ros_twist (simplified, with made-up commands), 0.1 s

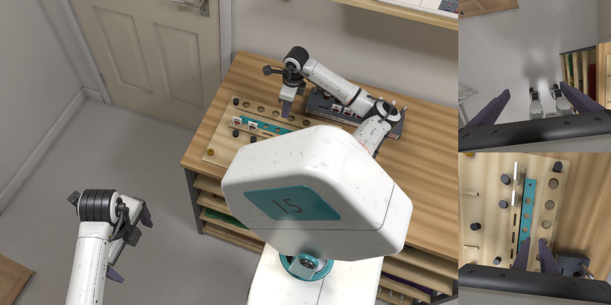R 247 -595 93, -1 -1 -100, 2 -100 1, 22. L 432 86 307, 0 0 -100, 0 -100 0, 128. Base. Camera 128 234 1172, 19 -47 -86, -93 -38 0

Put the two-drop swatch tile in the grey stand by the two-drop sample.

right_twist: {linear: {x: 0.199, y: 0.143, z: -0.004}, angular: {x: 0.00, y: 0.00, z: 0.00}}
right_gripper: {position: 0.022}
left_twist: {linear: {x: 0.000, y: 0.000, z: 0.000}, angular: {x: 0.00, y: 0.00, z: 0.00}}
left_gripper: {position: 0.128}
cmd_vel: {linear: {x: 0.000, y: 0.000}, angular: {z: 0.00}}
